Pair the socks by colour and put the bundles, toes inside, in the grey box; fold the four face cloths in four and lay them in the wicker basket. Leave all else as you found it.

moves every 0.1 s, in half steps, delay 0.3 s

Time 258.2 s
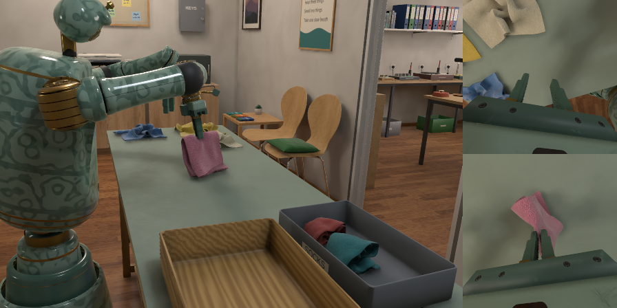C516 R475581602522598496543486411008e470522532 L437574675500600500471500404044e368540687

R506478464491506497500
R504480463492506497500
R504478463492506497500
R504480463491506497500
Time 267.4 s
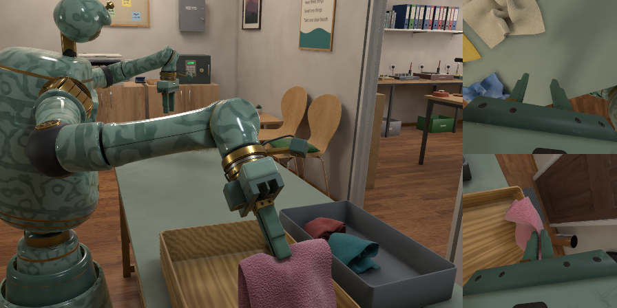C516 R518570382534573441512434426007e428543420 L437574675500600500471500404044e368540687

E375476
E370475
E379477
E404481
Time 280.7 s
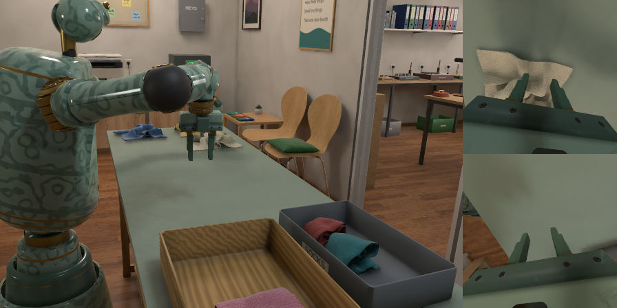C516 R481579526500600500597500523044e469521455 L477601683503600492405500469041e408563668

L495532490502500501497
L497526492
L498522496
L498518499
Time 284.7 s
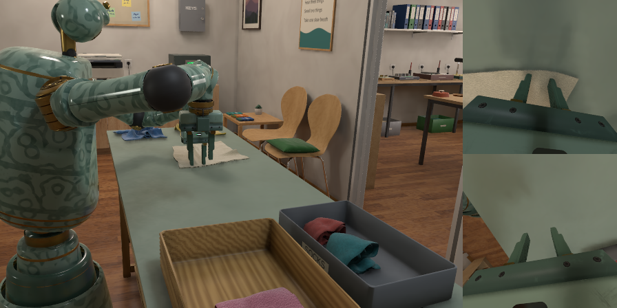C516 R481579526500600500597500523044e469521455 L470612619502600494405500468034e409577659

L491504437
L493506438e518512470
L491506437
L491504437
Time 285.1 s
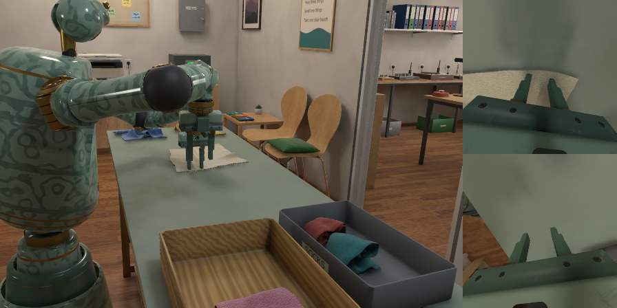C516 R481579526500600500597500523044e469521455 L469612606502600494405500468034e414577654

L493506438
L494506461
L496504483
hold
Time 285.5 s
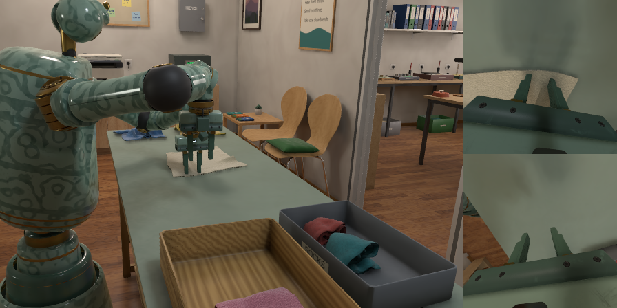C516 R481579526500600500597500523044e469521455 L467612594502600494405500468034e419577648

hold
R499500502 L497482497498500499500
R497500503 L497460500
R495500509 L496452507e509468513
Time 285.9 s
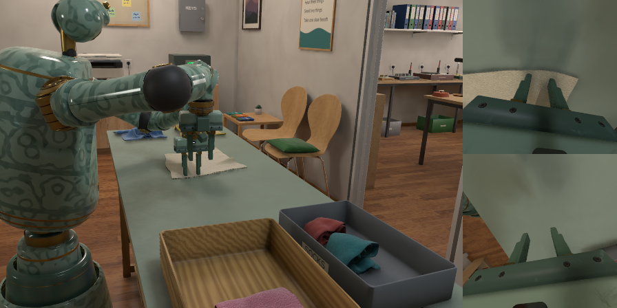C516 R481579526500600500597500523044e469521455 L467612592502600494405500468034e419577647

R491502516 L491458516500502500503
R483508535 L480464535
R474516554501500498500 L470466556503502500500
R464524572 L460470577504502498500
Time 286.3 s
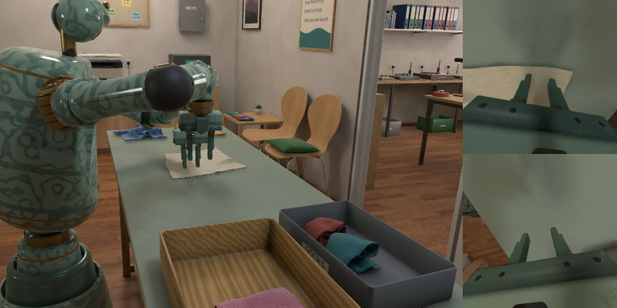C516 R480579528500600500597500523044e470521456 L466603594503600494405501469037e421571651

R458528582501500498500 L455474588504502498503e441480568
R457530587500500497500 L451480593503502500500e431488565
R458530585 L453486589503504500500e429488558
R462528581503500497500 L458492580504504501500e431488549
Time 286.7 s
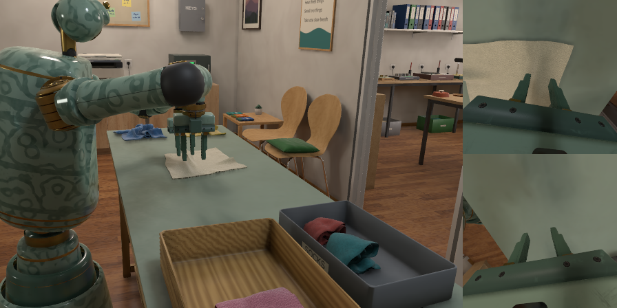C516 R473584543502600500597498523044e476520471 L458597609505600496405503470040e412565664

R464526575 L463500571504502501500e435496536
R467526572 L465504568503502500500e434500530
R467526572 L467506566503502500504e437500527
R468526573501500498500 L468508562503504500500e439502521
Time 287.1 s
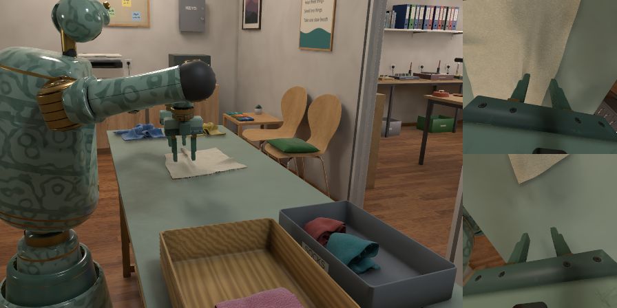C516 R465591562504600500597496523044e480522492 L449595627505600498404504473040e396563675

R470524572 L469512560503504500500e439502516
R470524572 L470518559506502500500e439504513
R472524566503498497500 L474520554e444504510
R483516541 L484512534503502500500
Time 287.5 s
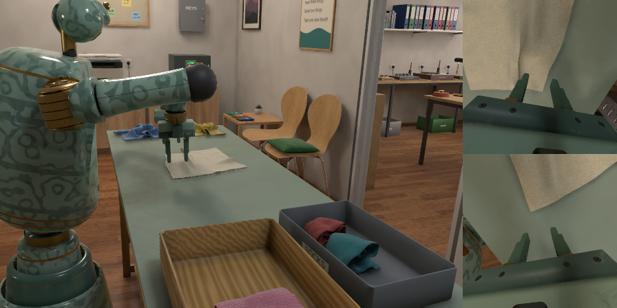C516 R458597578505600500597495523044e478525510 L443597641506600500403505475044e382564680

L494502510
hold
hold
R503524503500498500500 L500524497
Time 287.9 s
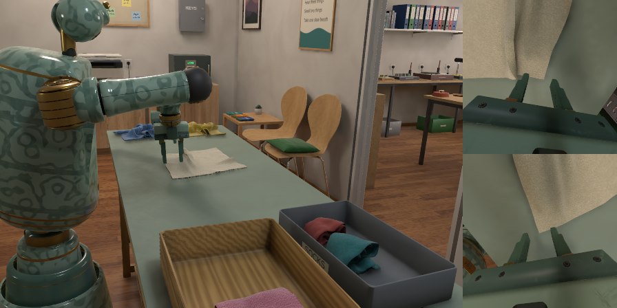C516 R454600587506600501597494524044e476527520 L439600649506600501403506476044e374564681

R507546504500496500500 L498546496
R509548502500494500500 L498548496500498500500
R506538500 L500538497
R500528500 L500528497
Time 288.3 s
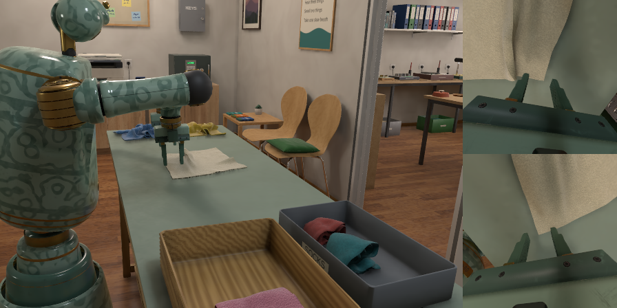C516 R455605587506600501596494526044e476531521 L439605649506600502403506476044e373567680

R500520500 L498522499
R500516500 L499516502
R498510499500498500500 L500510500
R498504499 Le498512496
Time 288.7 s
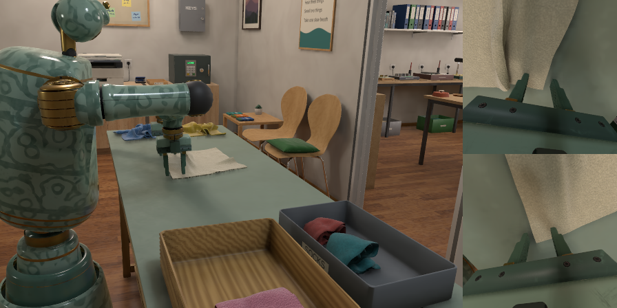C516 R456612587506600501596494528044e476537521 L439612648506600502403506475044e372571678

hold
R500502500
hold
R500502500500500500496 L500506500500500500496
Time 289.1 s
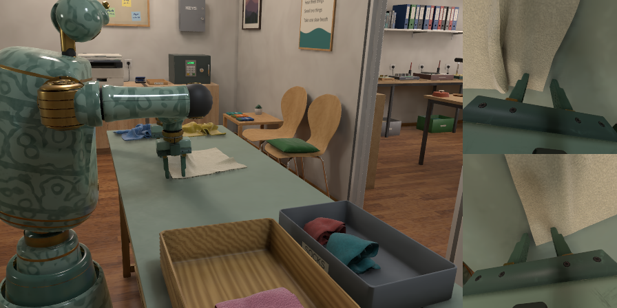C516 R456613587506600502596494528044e476538521 L439613648506600502403506476044e371573678

R502502501
R504502501500500500494 L504506501500500500491
R504502501 L507506501
R504502501500500503493 L507504501499498502493
R507502501 L507504501
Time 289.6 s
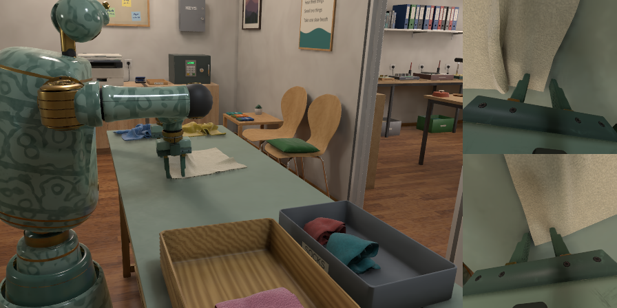C516 R456613588507600502596493528034e476538521 L439613648507600502403507476034e372573678

R509502502500500500494 L504506501500500500494
L506506502
R506502502500502500494 L506504502502500501494
R509502502 L507506501
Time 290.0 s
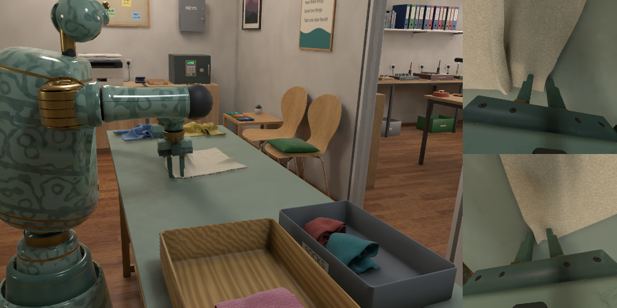C516 R457613588506600502596494528022e477538521 L440613649506600501403507475022e373573678

R507502501500500500495 L504506501499500502495
R507502501 L506504502
R507502501500500500497 L506506502500500500497
R509502502 L509506502
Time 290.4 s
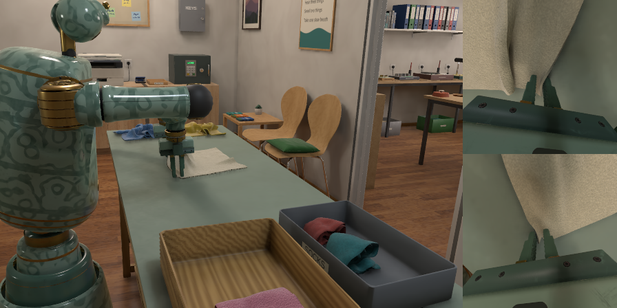C516 R458613588506600502596494528011e477538521 L441613649506600502403507475011e374573677

R507502501500500500495 L507506501
R507502501 L507506501
R507502501 L507506501
R507502501
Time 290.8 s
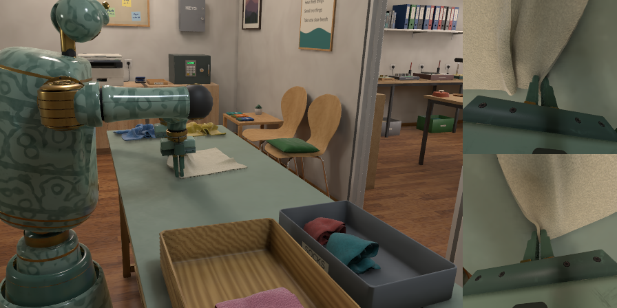C516 R459613589506600502596494528003e477538521 L442613649506600502403507475007e375574677

R504502501
hold
hold
R503484500 L502486501
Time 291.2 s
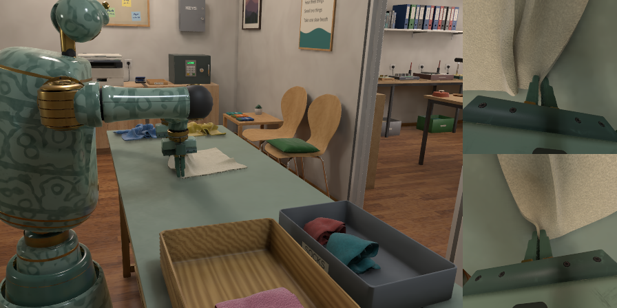C516 R460613589506600502596494528003e477538520 L443613649506600502403507475007e375574677

R503464500498500499500 L500468500500498500500
R501454498500498497500 L498456499501498498495
R497454497 L497454497501498498500
R500456497 L497454497500498497500
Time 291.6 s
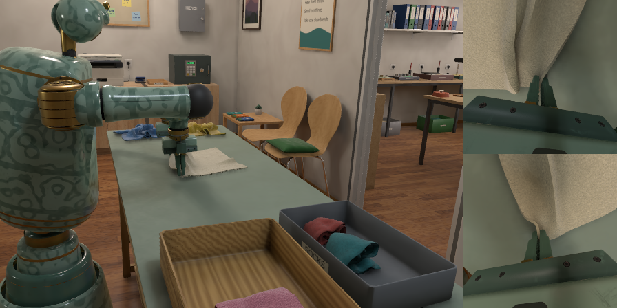C516 R461609589506600502596493528003e477535520 L444610649506600502403506475005e376571678

R501456498 L498456499500498497500
R500456500500498497500 L498454499501496498500
R498458499 L498456499
R498474499 L498474499
